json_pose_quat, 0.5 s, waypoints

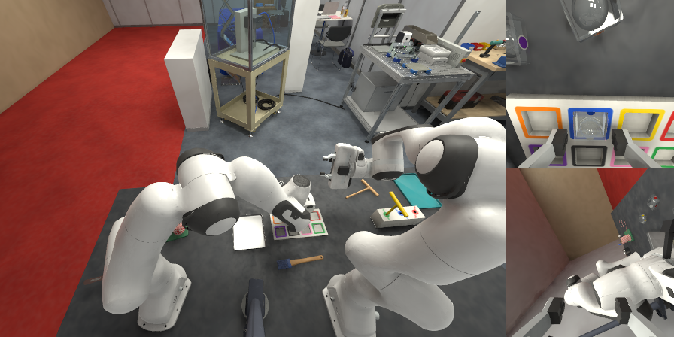R 480 -272 1110, 0 100 0, -44 0 -90, 56. L 376 -157 858, 0 0 -100, 18 -98 0, 49. Camera -82 4 1730, 65 4 -76, 6 -100 0
{"right": {"position": [0.480, -0.272, 1.110], "rotation": [0.689, -0.689, 0.158, 0.160], "gripper": 0.056}, "left": {"position": [0.376, -0.157, 0.858], "rotation": [0.000, 0.996, 0.088, 0.002], "gripper": 0.049}}

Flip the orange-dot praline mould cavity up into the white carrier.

{"left": {"position": [0.462, -0.143, 0.889], "rotation": [0.002, 0.976, 0.217, 0.001], "gripper": 0.056}}
